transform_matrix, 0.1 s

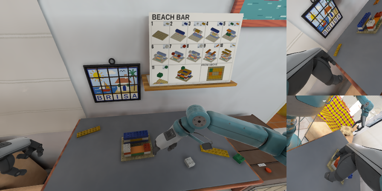R 380 -173 88, 12 0 -99, 4 100 1, 34, tips 15 13 124, 15 80 126, 6 43 74. L 440 301 153, 0 -1 -100, -91 42 -1, 26, tips 15 -18 124, 15 -75 125, 7 -44 74. Base. Head -16 34. Camera 167 -25 547, 80 -23 -56, -28 -96 0
right matrix: -0.992 0.038 0.121 0.380 0.039 0.999 0.001 -0.173 -0.121 0.005 -0.993 0.088; gripper: 0.034; thumb: 0.015 0.013 0.124; index: 0.015 0.080 0.126; middle: 0.006 0.043 0.074
left matrix: -0.418 -0.909 0.003 0.440 -0.909 0.418 -0.006 0.301 0.004 -0.005 -1.000 0.153; gripper: 0.026; thumb: 0.015 -0.018 0.124; index: 0.015 -0.075 0.125; middle: 0.007 -0.044 0.074
base: 0.000 0.000 0.000
head: -0.280 0.592

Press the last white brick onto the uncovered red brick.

right matrix: -0.998 0.004 0.066 0.355 0.004 1.000 0.002 -0.230 -0.066 0.002 -0.998 0.075
left matrix: -0.417 -0.909 0.003 0.440 -0.909 0.417 -0.005 0.301 0.003 -0.005 -1.000 0.153
head: -0.278 0.592
